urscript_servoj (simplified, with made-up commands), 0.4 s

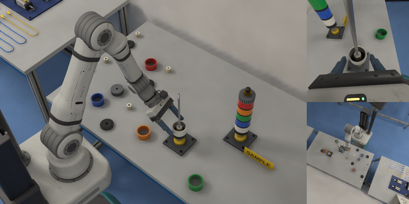R joints -2 27 136 -86 44 -24, 461 -142 866, 19 -68 -71, -96 -27 1, 73. Torso joints 459. Base. Camera -240 -897 2194, 41 51 -75, 74 -67 -6
servoj([-0.0290, 0.4750, 2.3740, -1.5096, 0.7595, -0.4271])
rq_move(86)
set_torso([0.459])
set_base([0.000, 0.000, 0.0000])

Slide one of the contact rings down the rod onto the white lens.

servoj([-0.2459, 0.4872, 2.3123, -1.2682, 0.8338, -0.4775])
rq_move(77)
